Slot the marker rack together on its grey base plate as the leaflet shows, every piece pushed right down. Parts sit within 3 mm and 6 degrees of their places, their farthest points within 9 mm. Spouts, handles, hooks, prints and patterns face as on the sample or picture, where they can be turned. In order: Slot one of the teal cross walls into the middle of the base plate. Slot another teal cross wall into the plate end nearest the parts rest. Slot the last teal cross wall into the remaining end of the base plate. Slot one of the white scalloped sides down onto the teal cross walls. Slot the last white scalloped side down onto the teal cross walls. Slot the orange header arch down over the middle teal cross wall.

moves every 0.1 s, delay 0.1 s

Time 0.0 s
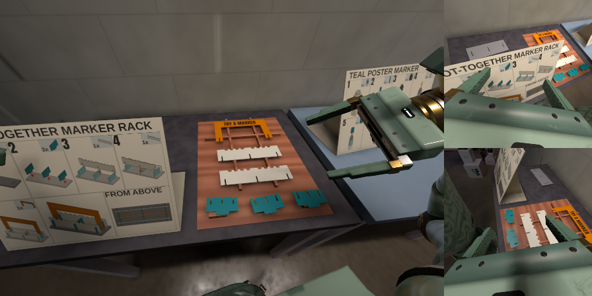C546 R544548301418556513500478598110e617581272 L411537290533564569590500457110e365548204

hold
R500498499e502496498 L500498499
R500493499e507488493 L501493499e500488494
R501487498e510480489 L501486498e500477489
R501481498501500500500e510474488 L501480498501500500500e501470487
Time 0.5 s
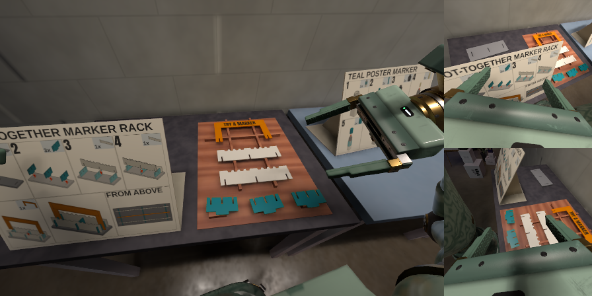C546 R544547301418556512500478598110e618580271 L411537290533565569590500457110e365548204

R501477498e509470490 L500476499e501464486
R500473499e510466492 L500473499e502457485
R500475500e508468493 L500474499e502465491
R500477500e506471492 L500476500e501477499
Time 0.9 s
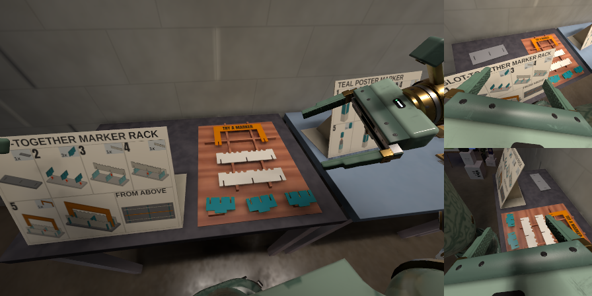C546 R543546305418556513500477597110e621576272 L410536294533564569590500457110e364541202

R500477500e506472493 L500477500e501482503
R500480500e505474493 L500480500e501483502
R500480500e504476493 L500480500e501483501
R500478500e504473494 L500478500e501483503
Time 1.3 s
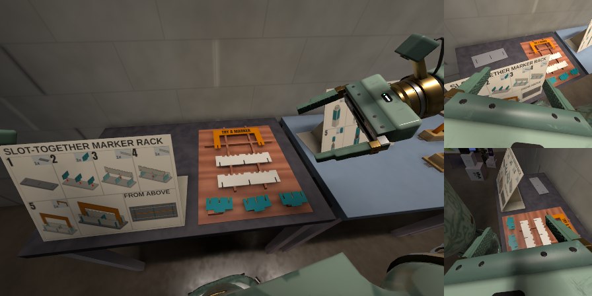C546 R542546310418556513500478597110e623573273 L409536298533564569590500457110e363542206

R500478500e505472493 L500478500e501481502
R500479500e505473493 L500479500e501480501
R500479499e504474494 L500478500e501481501
R500478500e504473495 L500478500e501480501
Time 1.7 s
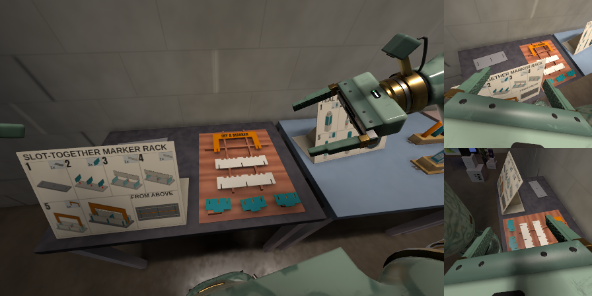C546 R541547314418556513500477597110e623570274 L408536302533564569590500457110e363543211

R500479500e504473495 L500479500e501479500
R500481500e504475494 L500481500e501481500
R500483500e504475493 L499483501e501480498
R500487501499500500500e503479493 L499488501e501481495
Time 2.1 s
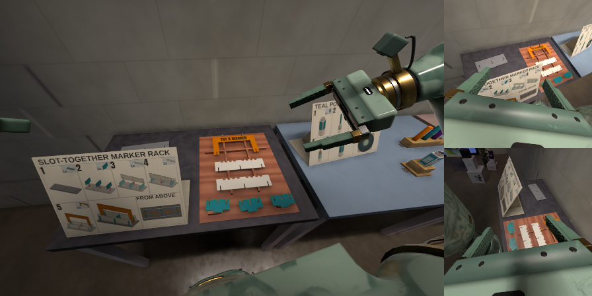C546 R540547317418556513500477597110e624567275 L407537306533564569590500457110e363544214

R500492501e502486495 L500492500e500488497
Re502494497 L500497500e500495499
L500500500499500500500
hold
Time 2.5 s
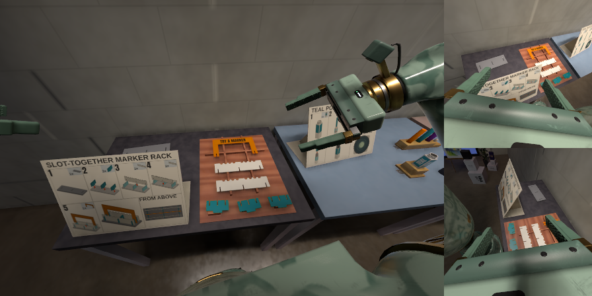C546 R540549319418556512500478598110e625566274 L406539307533564569590500457110e363543214

hold
hold
B501502498
B504508492
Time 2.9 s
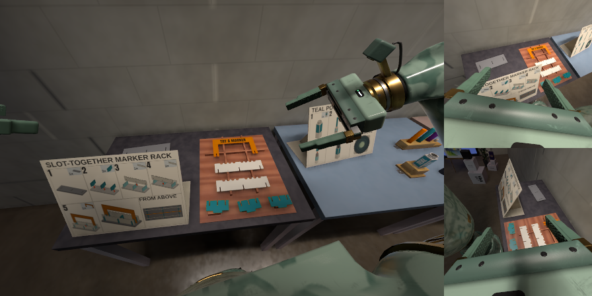C546 R540549318418556512500478598110e625565274 L406539307533565569590500457110e363543215

B510517482
B517527472
R497500501 B522536463
B526542457
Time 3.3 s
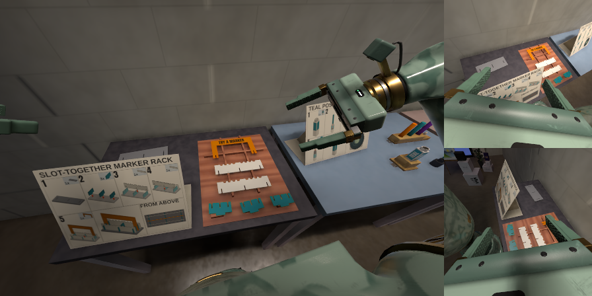C546 R540549318418556512500478598110e626565276 L406539307533565569590500457110e365543212

B529547451
B531549448
B530548449
B529547451
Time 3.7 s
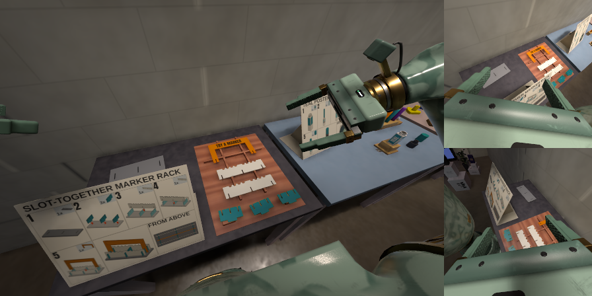C546 R540549318418556512500478598110e627566276 L406539307533565569590500457110e366543211

B527544454
B524538461
B518529470
B512520479
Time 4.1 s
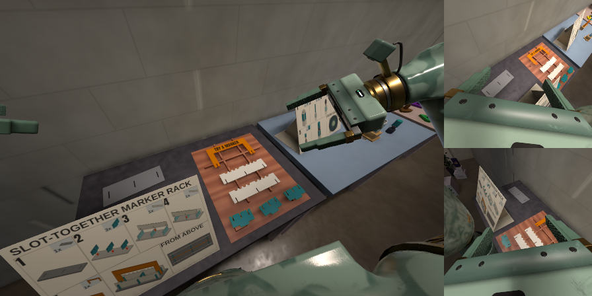C546 R540549318418556512500478598110e627565275 L407539307533565569590500457110e366543213

B506510489
hold
hold
hold
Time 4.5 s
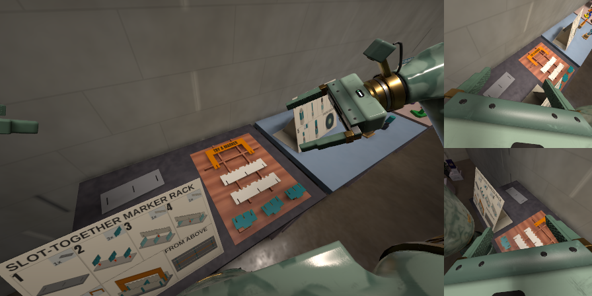C546 R540549318418556512500478598110e625565274 L406539307533565569590500457110e363543215

hold
hold
Re504494496
Re509484492
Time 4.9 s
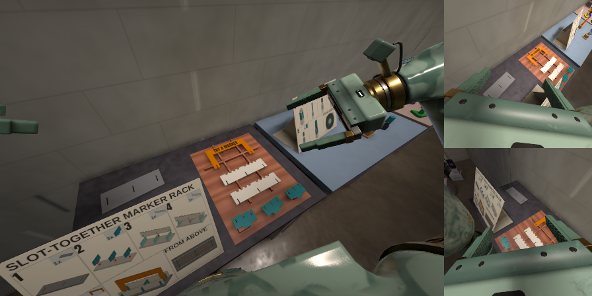C546 R540549318418556512500478598110e625565274 L406539307533565569590500457110e363543215

Re511480490
R501500500e510480489
Re508481491
Re507482492
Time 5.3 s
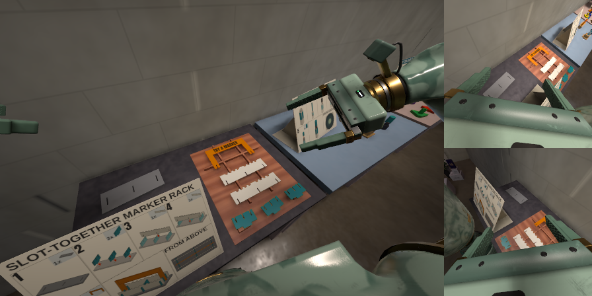C546 R540549318418556512500478598110e629558270 L406539307533565569590500457110e363543215

Re506484492
Re505486493
Re504488494
hold
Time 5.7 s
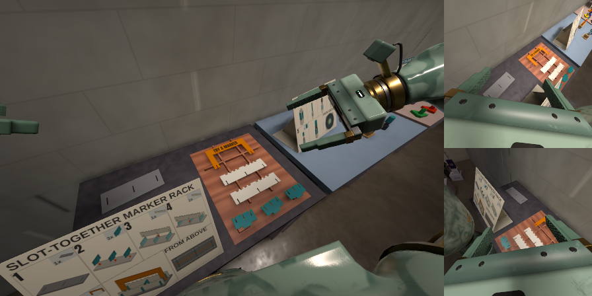C546 R540549318418556512499478598110e632550267 L406539307533565569590500457110e363543215

hold
hold
hold
Le499491493
Le499484489
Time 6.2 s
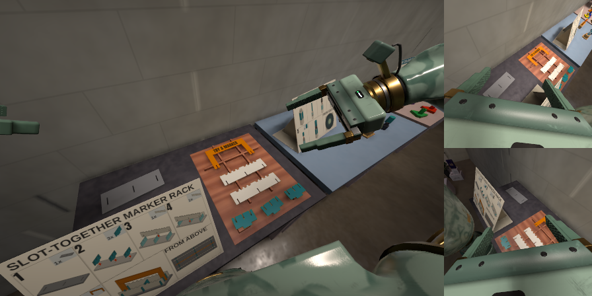C546 R540549319418556512500478598110e632549266 L406539307533565569590500457110e363543214

Le499486489
Le499488492
hold
Re500500501 Le500492495
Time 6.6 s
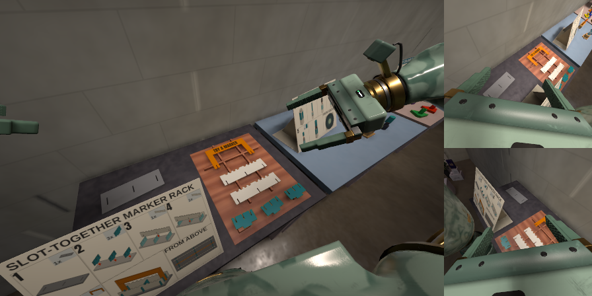C546 R540549318418556512499478598110e632549266 L407539307533565569590500457110e363537210

hold
Re500499500 Le501493496
hold
Re500500501 Le501494496
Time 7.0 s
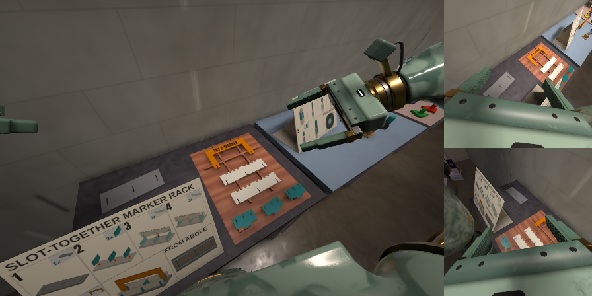C546 R540549318418556512499478598110e632549266 L406539307533565569590500457110e363534209

hold
Le501495497
hold
Re501499499 Le501494497
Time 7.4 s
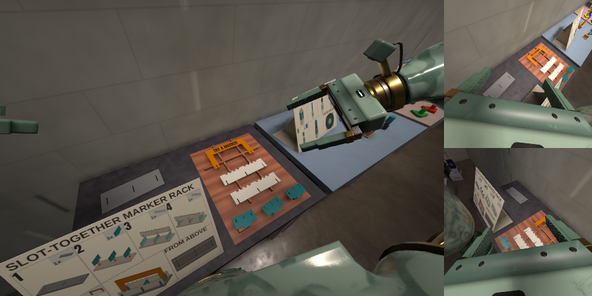C546 R540549319418556512499478598110e632549266 L406539307533565569590500457110e363532207

hold
Re501500500 Le501495497
L501500500500500499500
Re501500500 Le501495498
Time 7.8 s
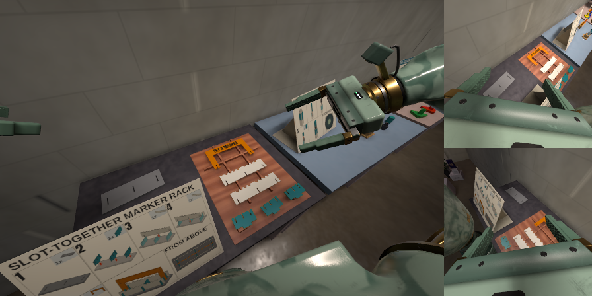C546 R540550319418556512499478598110e632549266 L406540307533565569590500457110e363530206

hold
hold
hold
L500500500
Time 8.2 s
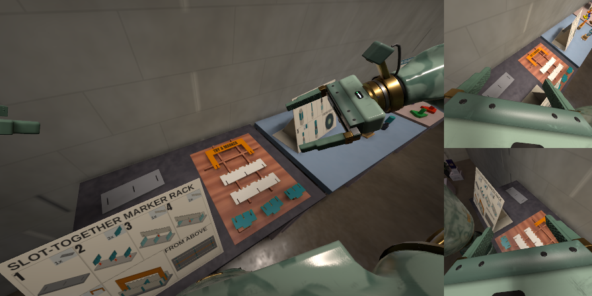C546 R540550319418556512499478598110e632549266 L406539307533565569590500457110e363529206

hold
R499500500500500501500 L502501500499500500460
R495502501500500504500 L507506502497500498460
R490505502501500507500 L513512506495500495460
R483508503501499511500 L521519510492499492460
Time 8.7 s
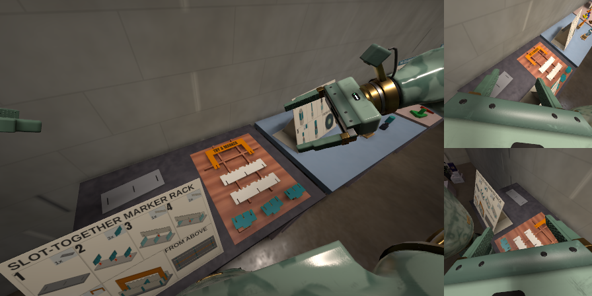C546 R538550319416553512500478598110e632549266 L409541308535566567590496457070e363528207

R479511504501499514500 L527525512489499490462e502485523
R476513505501500517500 L531528513487499489500
R475513505501501519500e499504502 L532528514486499488500
R477514506501503518500e498505504 L533529514486499488500
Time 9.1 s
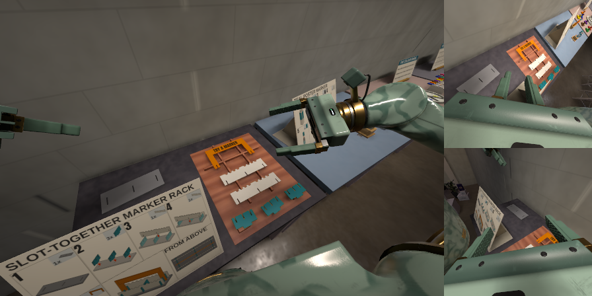C546 R528555321406532512504477597110e632552266 L421552313544571555589475461030e364522216

R479517507500505517500e496515505 L534530514487499488500
R482519508499508516500e493529501 L534529515487499487500
R485520509498511515500e489541495 L534529515486498487500
R487521507497512514500 L533529514486498488500
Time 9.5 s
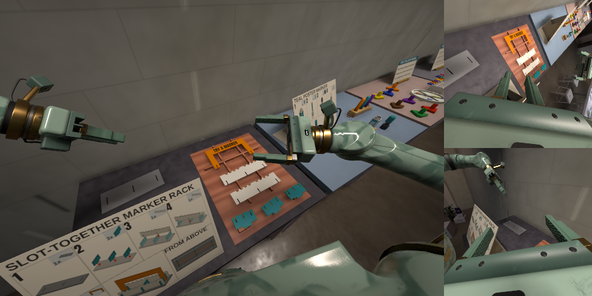C546 R520563325403508521519480596110e630558267 L436566320557571541582451470030e367519233

R490523506496513511500 L533528514487499488500
R493526504495514509500 L533528514487499487500
R495530503493515507500 L532528515487499487500
R498533501492516504500 L530525514488499488500
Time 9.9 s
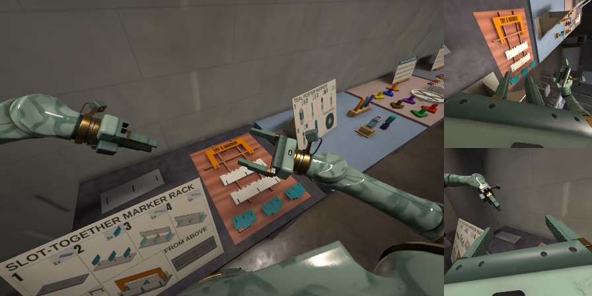C546 R516574327409494541541492591110e623577261 L451579326570567527571432485030e372525251

R501535499492516502500 L527522512489498490500
R502537496491516500500 L521517509492499493500
R503538493491515498500 L513510506495499495500
R504539490490514496500 L506504503
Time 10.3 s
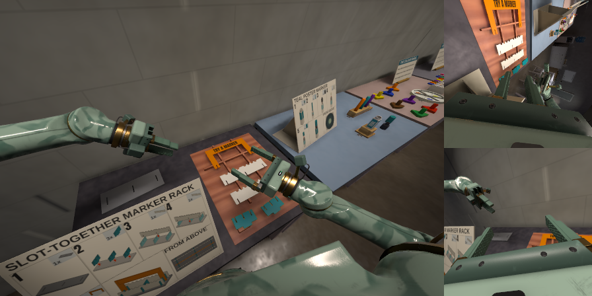C546 R516591327422499562562504578110e618587251 L462588331578560518562421497030e379534263

R504539487489514494500 L501501500500500499500
R505540482489513493500e494506484
R506540479489511492500e493506480
R506539475488510490500e494504482
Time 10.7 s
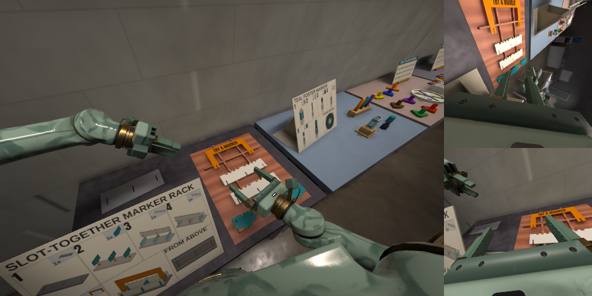C546 R518609320437516576578509563110e615590243 L463589331579559518560420498030e380537264

R506538472488509489500
R506537470488508489500
R506536470488507489500
R506534471489507489500
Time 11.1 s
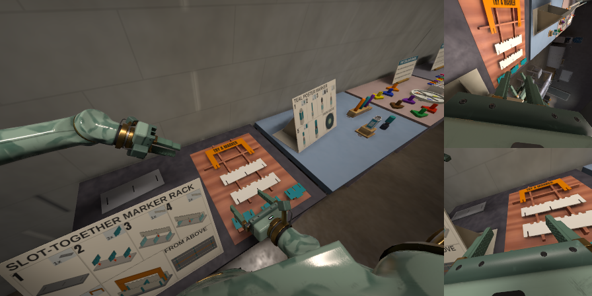C546 R521626308452539579587506550110e612592235 L463589331579559518560420498030e380537264

R505529475490506490500
R504522481492505493500
R503514488495503496500
R501506494498501498500
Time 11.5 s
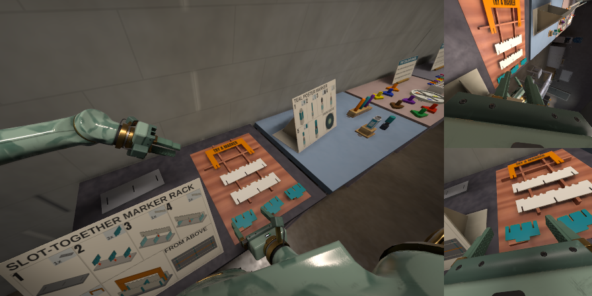C546 R523638298465555576591500542110e607594226 L463589331579559518560420498030e380537264

hold
hold
hold
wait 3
R500505501
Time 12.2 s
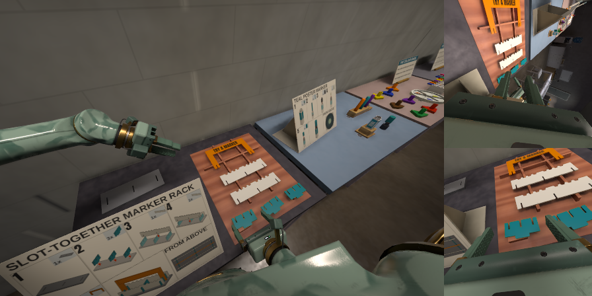C546 R523639297466556576591500541110e606594225 L463589331579559518560420498030e380537264

R499512503
R498518505
R497522506
R497520506
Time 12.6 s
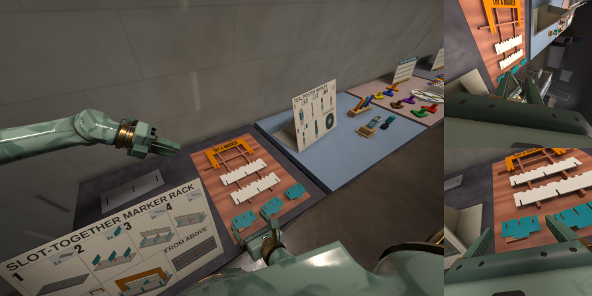C546 R522645299466556576591500541110e605596226 L463589331579559518560420498030e380537264

R498516505
R498511504
R498508503
hold
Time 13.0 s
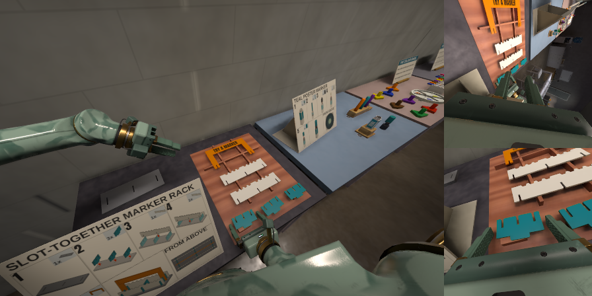C546 R521652302466556576591500541110e602599228 L463589331579559518560420498030e380537264

hold
R500500500500500500473
hold
hold
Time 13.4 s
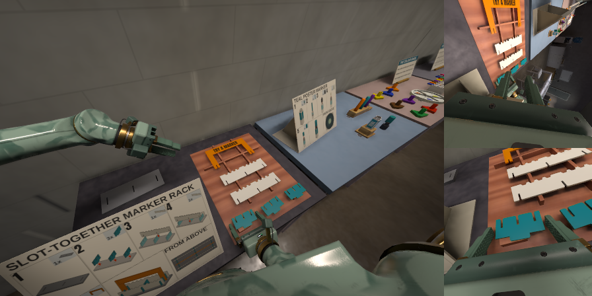C546 R521652302466556576591500541093e601599228 L463589331579559518560420498030e380537264

hold
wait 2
R501491499 L505500501499502499500
R500482500 L512501502498505499500
R497473505501498502500 L520502503497509498500
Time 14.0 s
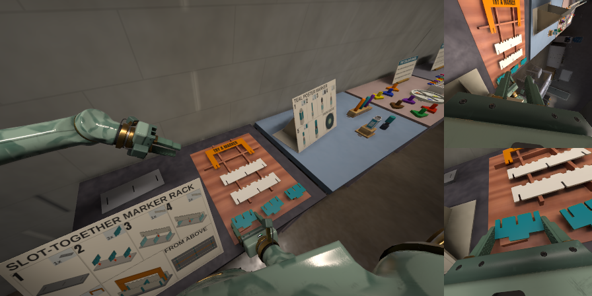C546 R521651302466556576591500541091e602599228 L464589332579559517560420498030e380537265

R492466511502496505500 L527503504496512497500
R486468519504493508500 L531505505495513496500
R480475525506491511500 L533505505494514496500
R478477527506489512500 L534506504495513497500
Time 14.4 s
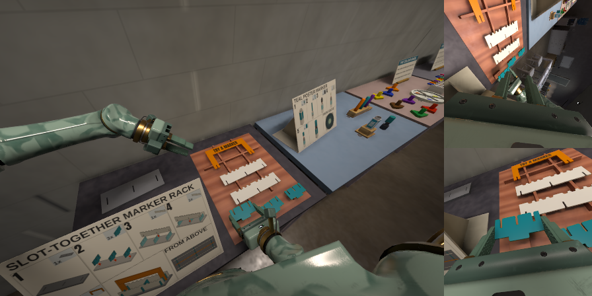C546 R517638307458551575588505547091e605598234 L474590333583556499556417493030e390541275

R479475525506488512500 L533508502496510497500
R481472524506488512500 L526509499498506498500
R483470523506488512500 L517508497
R484468521506488512500 L507505498500500500500
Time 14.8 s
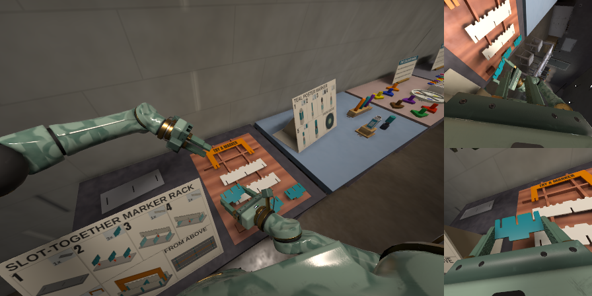C546 R508626318437535570577515562091e607597249 L488594334584552482551414490030e405547284

R486466519506488511500 L502501499
R489466517506488510500
R491468514505489509500
R494474511504492507500
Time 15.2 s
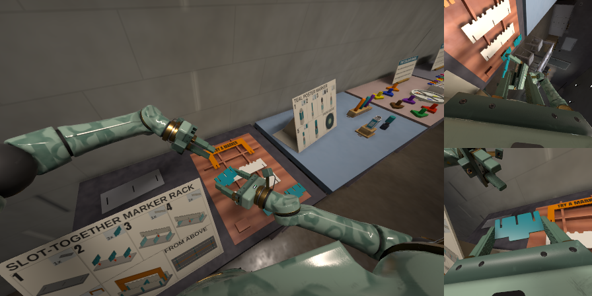C546 R502612327421517559561520576091e609594262 L490595334584552482551414490030e406547284

R496483507502495504500
R498491503501497502500
hold
hold
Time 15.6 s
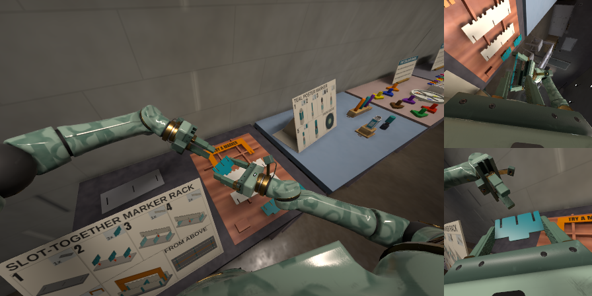C546 R500603331415509552552522582091e610591268 L490595334584552482551414490030e406547284

hold
hold
L505506496
L510513492500500501500
L517517490e506504502
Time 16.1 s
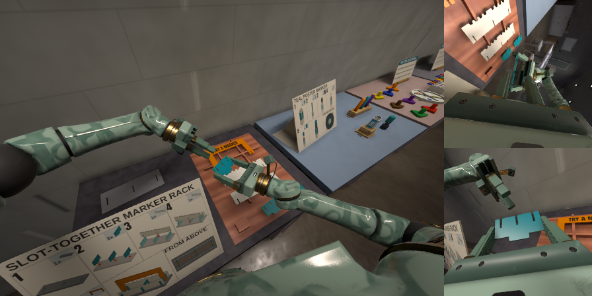C546 R500603331415509552552522582091e610591268 L491596333584552482551414490030e406548284

L521517491500500501500e510506504
L519514494
L513509497
L506504498
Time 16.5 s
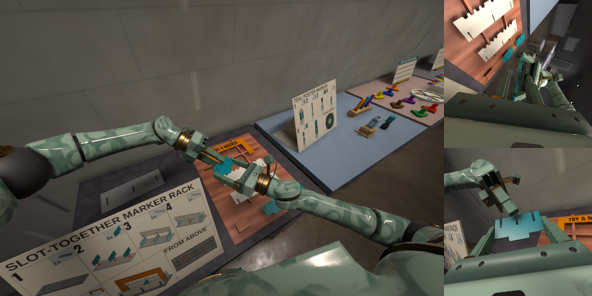C546 R500603330415509552552522582091e610591268 L499603330583553482552415490030e410551286

hold
hold
hold
L500499500500500500470
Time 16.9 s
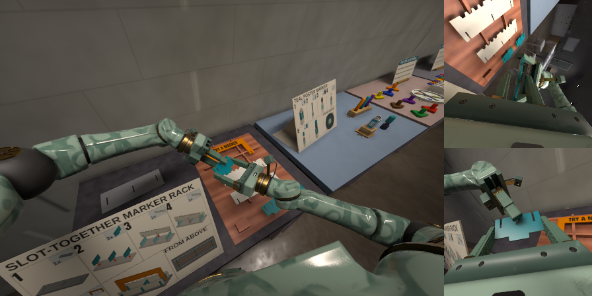C546 R500603330415509552552522582091e610591268 L501604329583553482552415490030e411552286

hold
hold
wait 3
R500499499500500500519
hold
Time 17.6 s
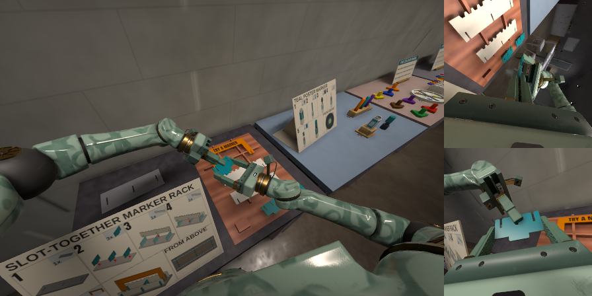C546 R500603331415509552552522582091e610591268 L501604329583553482552415490002e411552286

hold
hold
R504500498
R510499494
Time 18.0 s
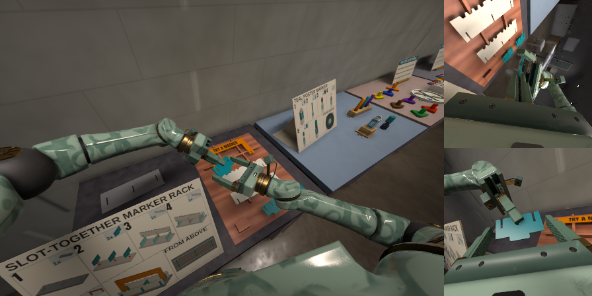C546 R500603330415509552552522582110e610591268 L501604329583553482552415490002e411552286

R518499489500501500500 L497499500500499501500
R527499485 L491499500500497504500
R533506485499504497500 L483500500501496507500
R536519490498508494500 L476500501502494510500
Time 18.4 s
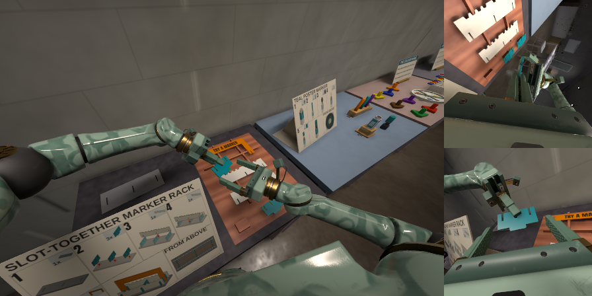C546 R508603326415509552553522582110e615588259 L499604329582555484554417491002e409550285

R536529495497511491500 L470500501501493512500
R536532495496512489500 L465500502501492514500
R536533493495511488500 L463499502502491515500
R537534491495510487500e506489476 L462499501502491515500
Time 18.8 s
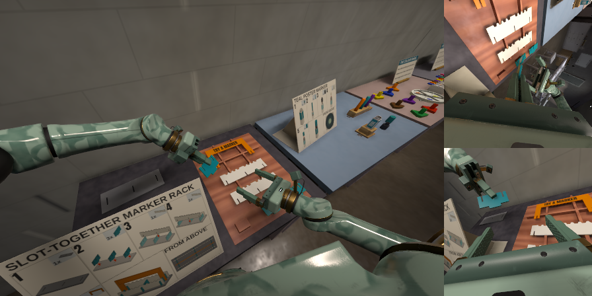C546 R524614323425522563566518573110e620583245 L486604330572569494569428496002e401540283

R538533488494510487500 L462500501502491515500
R539532485494509486500 L462501502502491515500
R538529483494507486500 L462502502502491515500
R535526483494506487500 L462504502501491515500
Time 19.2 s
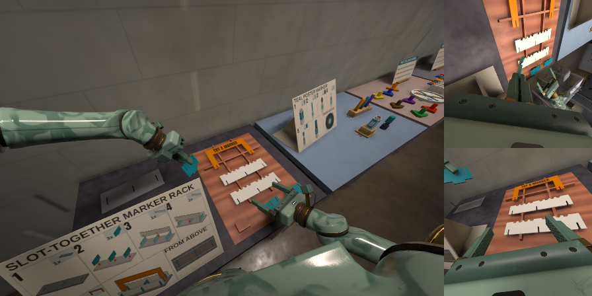C546 R540628318441541570578509561110e623577236 L469604331555583506583445504002e396526278

R529521485495505490500 L462506501501491515500
R521515489496503493500 L461508501502491515500e500483495
R513509493497502495500 L461510501502492515500e498492496
L462512501502491515500e498498498
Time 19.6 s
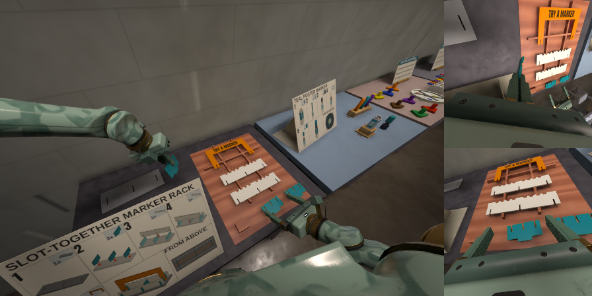C546 R553638311453554570583501556110e626571232 L451607332533593515592465516002e395517275

L461513502502491516500e497501498
L461515501502491516500e496506499
L461517500502491515500e494511499
L461518501502491515500e494512499
